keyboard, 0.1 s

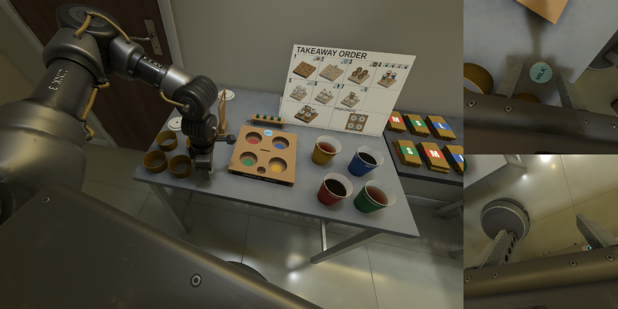R 578 317 -5, 0 100 0, 92 0 -39, 110. L -83 547 355, 0 100 0, 0 0 -100, 56. Base. Head 23 53. Camera 1378, 0 80 61, 100 0 0

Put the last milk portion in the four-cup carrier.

L> x25
